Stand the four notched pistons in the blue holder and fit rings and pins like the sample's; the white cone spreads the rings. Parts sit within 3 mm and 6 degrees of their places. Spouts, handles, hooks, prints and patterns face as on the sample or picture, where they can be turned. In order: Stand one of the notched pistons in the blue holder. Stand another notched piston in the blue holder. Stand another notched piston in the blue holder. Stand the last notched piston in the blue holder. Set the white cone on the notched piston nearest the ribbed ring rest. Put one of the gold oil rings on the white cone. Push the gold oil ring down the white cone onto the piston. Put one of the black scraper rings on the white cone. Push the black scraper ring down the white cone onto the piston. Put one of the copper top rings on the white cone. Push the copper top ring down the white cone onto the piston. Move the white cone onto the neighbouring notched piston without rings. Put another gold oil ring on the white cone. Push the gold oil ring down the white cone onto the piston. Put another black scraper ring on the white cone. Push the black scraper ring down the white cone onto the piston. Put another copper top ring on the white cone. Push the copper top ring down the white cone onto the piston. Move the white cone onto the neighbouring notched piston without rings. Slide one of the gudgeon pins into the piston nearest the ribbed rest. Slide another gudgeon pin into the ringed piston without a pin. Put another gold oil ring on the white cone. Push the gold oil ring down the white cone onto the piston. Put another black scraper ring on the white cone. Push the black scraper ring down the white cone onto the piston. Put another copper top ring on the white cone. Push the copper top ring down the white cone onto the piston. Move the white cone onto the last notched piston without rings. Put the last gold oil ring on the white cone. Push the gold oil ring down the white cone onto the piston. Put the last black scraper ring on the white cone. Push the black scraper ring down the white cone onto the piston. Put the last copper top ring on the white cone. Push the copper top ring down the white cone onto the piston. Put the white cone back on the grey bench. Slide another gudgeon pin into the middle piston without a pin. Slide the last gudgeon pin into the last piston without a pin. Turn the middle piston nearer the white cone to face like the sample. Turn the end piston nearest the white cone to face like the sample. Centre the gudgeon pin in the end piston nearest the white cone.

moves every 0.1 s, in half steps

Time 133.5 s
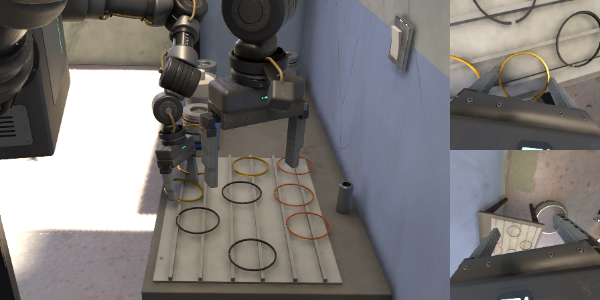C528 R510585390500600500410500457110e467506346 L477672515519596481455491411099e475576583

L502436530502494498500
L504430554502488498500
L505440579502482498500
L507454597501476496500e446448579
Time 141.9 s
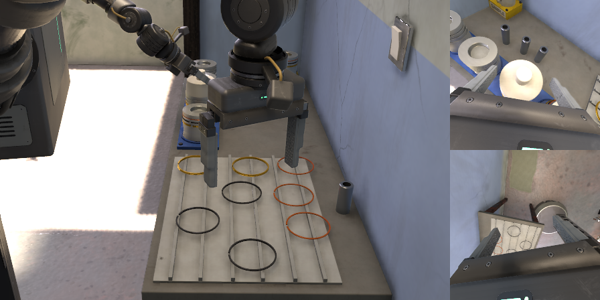C528 R510585390500600500410500457110e467506346 L485637631566566536548500412109e387563631

L511412448500506500500
L517438420500508502500
L521470401500510502500
L523496391500510502500e592494500
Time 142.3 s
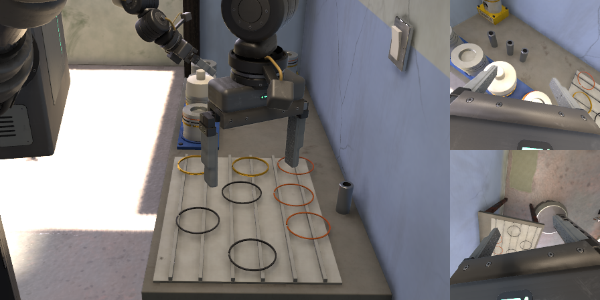C528 R510585390500600500410500457110e467506346 L489626614568566532543500409109e391560632

L522514385500510502500e611496494
L522520387500512502500e626496485
L520526385498512502500e645496470
L519524389498510502500e673484450
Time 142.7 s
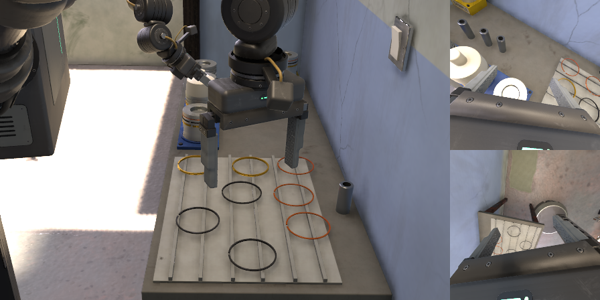C528 R510585390500600500410500457110e467506346 L493631590570567526535501406109e417560629

L520520395498510502500e684470425
L518520404500508502500e690460393
L515518411500508502500e692452358
L516516413500508500500e678452322
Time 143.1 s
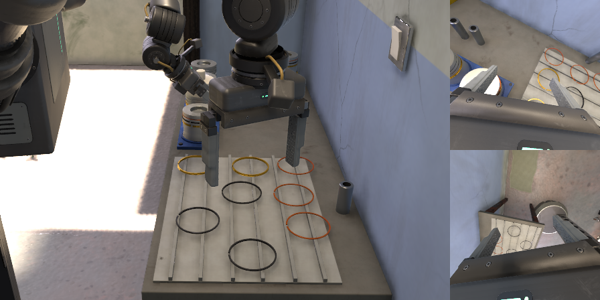C528 R510586390500600500410500457110e467506346 L497635569571567521528500404109e456552608

L515518417500506502500e654454296
L518514412500506502500e624460279
L518520406500508502500e588480282
L519522398500510502500e553492312
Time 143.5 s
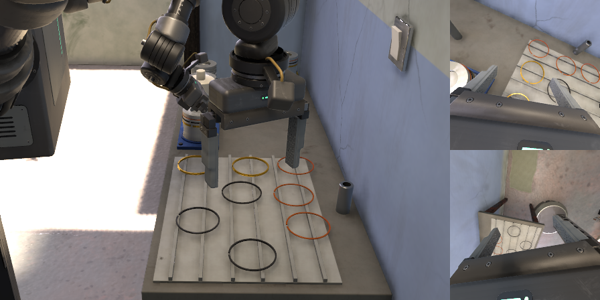C528 R510585390500600500410500457110e467506347 L500638553572568517523500403109e484545565

L519522391500510502500e529496340
L518522387500510502500e513498370
L518522386498510502500e504506397
L516522388498512502500e500512426
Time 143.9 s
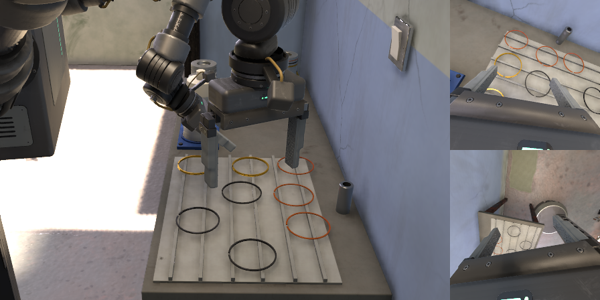C528 R510585390500600500410500456110e467506347 L506643526572569511515501401109e488545536

L518522387498512502500
L517524390498512502500e499528459
L519522389500512500500e497530460
L518522387500512500500
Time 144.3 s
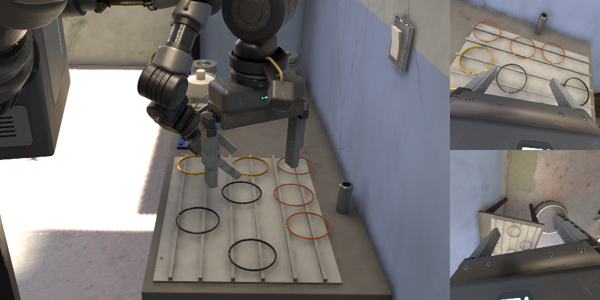C528 R510585390500600500410500457110e467506346 L510648502572569505506501400109e488550525

L518522386498512502500e498536470
L518522387498512502500e497542476
L519520391498512500500e494554481
L519520389498512500500e491560477
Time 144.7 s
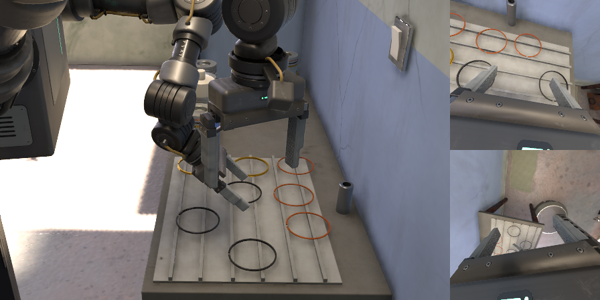C528 R510585390500600500410500457110e467506346 L514653478571570499498501400109e487559518

L519522389498510500500e491568477
L518526394500510500500e487578478
L516532402500510500500e484582481
L512536432498508500500e485574495
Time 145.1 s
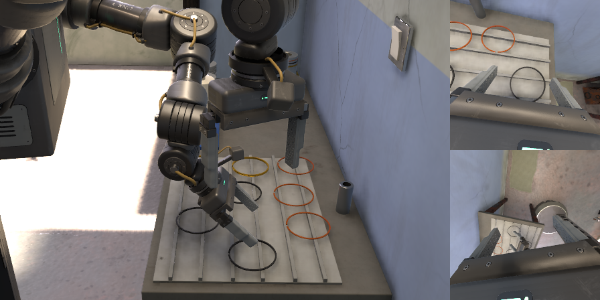C528 R510585390500600500410500457110e467506346 L518658459570571495492501400109e484575513

L507538466e487562507
L502530491e492542512
L500514502500502498500
hold
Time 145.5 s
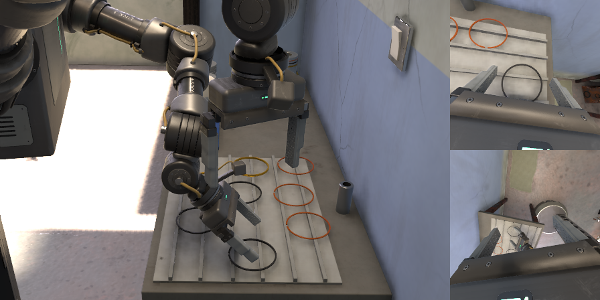C528 R510585390500600500410500457110e467506346 L519664454570571493489500401109e482584513

hold
L500502500
L500512500500498500500
L498524500500496500500e492528500
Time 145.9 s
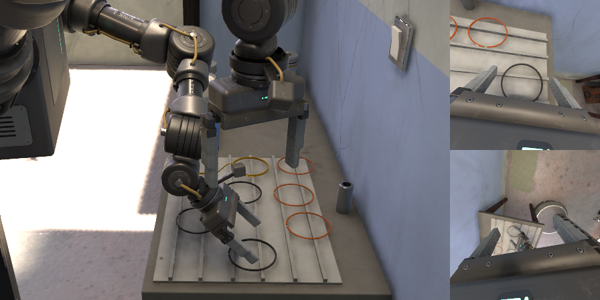C528 R510585390500600500410500457110e467506346 L519665454570571493490500400109e482584513

L498532498500496500500e487542505
L498536500500496500500e488544509
L498532500e489534506
L498524500e493524508
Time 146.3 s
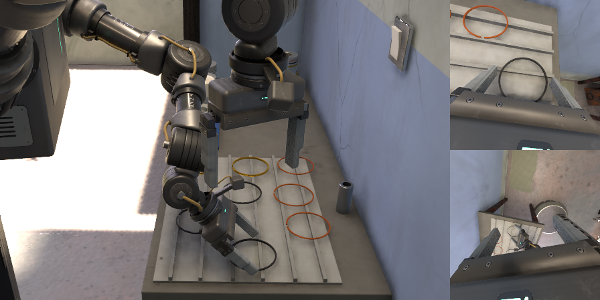C528 R510585390500600500410500457110e467507346 L519672454570571495492501400109e480593514

L500512500
hold
hold
L500500500498500500490
hold
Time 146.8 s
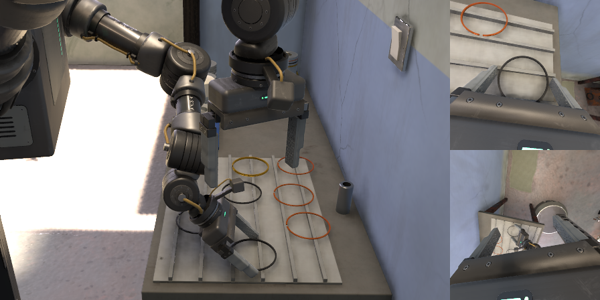C528 R510585390500600500410500457110e467506346 L519673454570571495492500400109e479594515

hold
hold
hold
hold
L498480509500498500500e499508515
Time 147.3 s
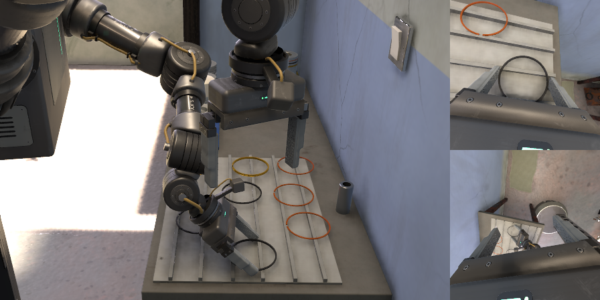C528 R510585390500600500410500457110e467506346 L519673454570571494492500400100e479594515

L494460522500496500500e499518531
L490458555500490500500e497528550
L486464585500484500500e500516545
L485470591500482500500e524442507
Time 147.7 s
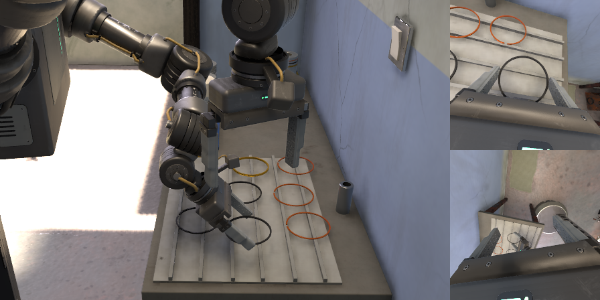C528 R510585390500600500410500457110e467506346 L516665464570571499499499400100e479598524

L485476591500482500500e537380471
L487476599502478500500e533366464
L485474610504476501500e523382474
L483472618502474502500e513402487
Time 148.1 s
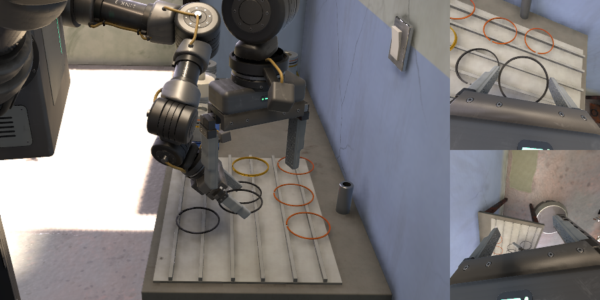C528 R510586390500600500410500457110e467506346 L512659487570571510515499401100e486573520

L482472623502474500500e510422498
L482470623502474500500e503426497
L481470621502474502500e504432507
L480472617502474502500e505450523
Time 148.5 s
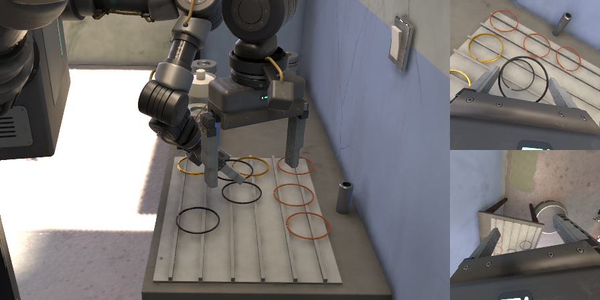C528 R510585390500600500410500457110e467507346 L508653512567571522532499405100e487558521

L480472617502474502500e503452522
L479470621502474500500e502452530
L479472619500474500500e503462551
L480470617500476500500e502466567
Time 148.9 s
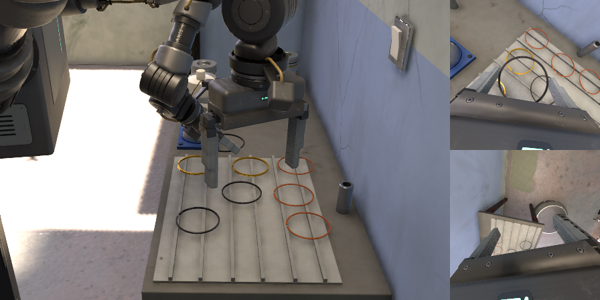C528 R510586390500600500410500457110e467506346 L503647536562571534549499413100e488549529

L479472617502476502500e501476588
L479470617502474502500e496482603
L478472615500474500500e490480613
L480472615500476500500e480476615
